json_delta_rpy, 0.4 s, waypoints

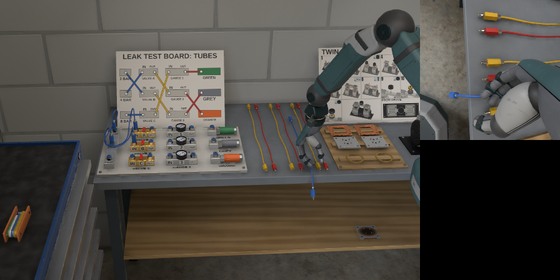R 319 -374 847, -42 41 -81, 57 -57 -59, 28, tips 15 27 124, 24 69 126, 7 69 126. Base. Camera 761 1040 1797, -5 -85 -52, -100 6 0

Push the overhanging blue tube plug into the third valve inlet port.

{"arm": {"position": {"x": 10.3, "y": 15.2, "z": 13.8}, "rotation": {"roll": -8.3, "pitch": -3.9, "yaw": 11.0}, "grip": 0.27, "thumb": {"thumb_x": 0.1, "thumb_y": 0.0, "thumb_z": 0.0}, "index": {"index_x": 0.0, "index_y": -1.1, "index_z": 0.0}, "middle": {"middle_x": -1.1, "middle_y": -1.1, "middle_z": 0.0}}, "base": {"forward": -0.1, "left": 0.0, "turn_left": 0.0}}
